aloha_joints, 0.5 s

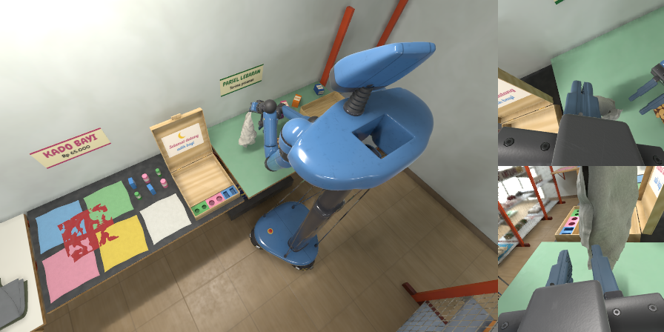R joints -1 33 43 76 -102 -107, 543 6 1057, -28 94 -18, 96 28 0, 28. L joints -21 19 129 -15 -104 -24, 568 91 1260, 71 0 -70, -41 -82 -41, 2. Torso joints 835. Base. Camera -315 749 2323, 43 -33 -84, -54 -84 5
[-0.362, 0.328, 2.254, -0.262, -1.816, -0.421, 0.02, -0.021, 0.569, 0.749, 1.322, -1.779, -1.874, 0.30, 0.835, 0.000, 0.000, 0.000]

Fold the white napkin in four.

[-0.360, 0.329, 2.253, -0.260, -1.815, -0.423, 0.00, -0.033, 0.595, 0.694, 1.320, -1.777, -1.902, 0.30, 0.835, 0.000, 0.000, 0.000]
